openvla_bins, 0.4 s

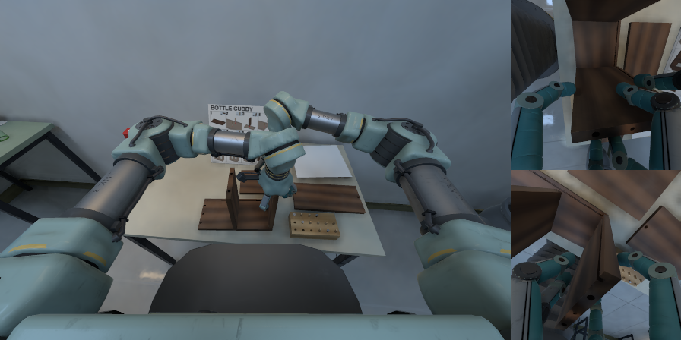R 68 31 589, 0 77 64, 100 0 -1, 64, tips 0 -40 147, 34 20 146, -34 20 147. L 54 80 546, 0 52 85, -49 -74 46, 64, tips 0 40 146, 35 -20 146, -35 -20 147. Base. Head 0 49. Camera 685, 0 -66 -76

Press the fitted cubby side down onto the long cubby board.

129 147 149 129 127 129 115 128 128 128 128 128 128 128 128 128 128 146 150 128 128 128 115 128 128 128 128 128 128 128 128 128 128 128 128 128 128
